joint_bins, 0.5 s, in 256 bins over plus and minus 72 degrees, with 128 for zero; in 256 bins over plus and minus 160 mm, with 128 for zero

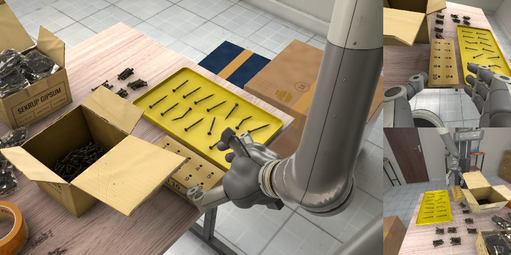R joints 37 74 11 135 139 80 -149, 479 -80 819, 72 2 -69, 15 -98 13, 89, tips 0 -57 176, 30 54 178, 0 55 178, -30 55 178. Torso joints 912. Camera 107 292 1487, 54 -44 -72, -61 -79 4

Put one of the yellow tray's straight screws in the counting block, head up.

133 100 127 121 136 66 154 148 128 128 128 128 128 128 128 128 128 128 128 128 128
